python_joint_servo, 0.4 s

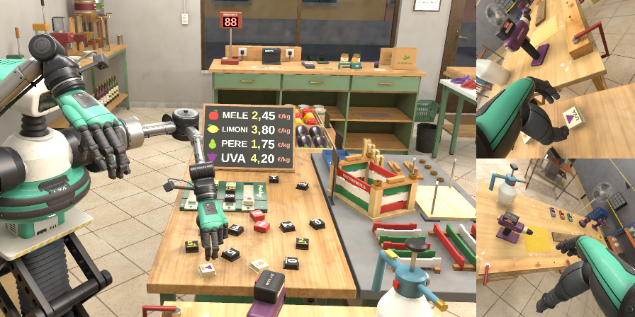R joints 123 35 -66 83 -101 106 -136, 516 -154 461, 0 0 -100, 100 0 0, 96, tips 15 -12 123, 21 106 124, 4 106 125, -13 107 122, -28 104 102. L joints 102 75 -103 121 78 -45 13, 472 211 78, 1 0 -100, -81 59 -1, 53, tips 15 -13 124, 24 -81 125, 6 -81 125, -10 -40 66, -21 -39 60. Torso joints 249. Base. Camera 1191 -677 775, -54 77 -35, 82 58 2
right.servo_j([2.143, 0.620, -1.148, 1.456, -1.768, 1.858, -2.368])
right.gripper.move(0.096)
right.move_thumb(0.015, -0.012, 0.123)
right.move_index(0.021, 0.106, 0.124)
right.move_middle(0.004, 0.106, 0.125)
right.move_ring(-0.013, 0.107, 0.122)
right.move_little(-0.028, 0.104, 0.102)
left.servo_j([1.777, 1.317, -1.802, 2.112, 1.368, -0.793, 0.230])
left.gripper.move(0.053)
left.move_thumb(0.015, -0.013, 0.124)
left.move_index(0.024, -0.081, 0.125)
left.move_middle(0.006, -0.081, 0.125)
left.move_ring(-0.010, -0.040, 0.066)
left.move_little(-0.021, -0.039, 0.060)
torso.move(0.249)
base.move(0.000, 0.000, 0.000)

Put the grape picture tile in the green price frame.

left.servo_j([1.732, 1.312, -1.820, 2.105, 1.316, -0.746, 0.247])
left.move_thumb(0.015, -0.012, 0.124)
left.move_index(0.023, -0.081, 0.125)
left.move_ring(-0.010, -0.040, 0.065)
left.move_little(-0.022, -0.039, 0.059)
